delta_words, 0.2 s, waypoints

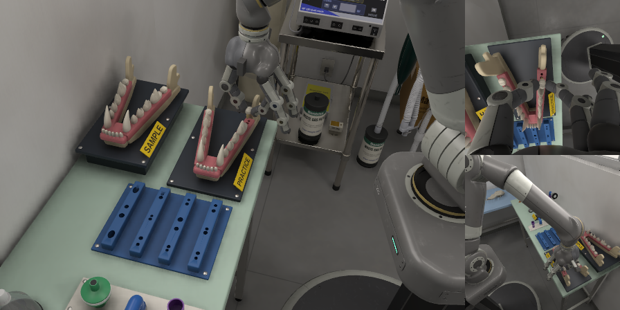R 69 645 826, 3 100 -1, 91 -3 -41, 9, tips 0 -18 176, 30 95 175, 0 15 178, -30 97 176. Base. Camera 746, 3 70 72, 100 -5 0

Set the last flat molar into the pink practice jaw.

R right 1 down 9 away 2 tipnear 1 close 9t500509497i500500500m500486494r500500500 B500500500
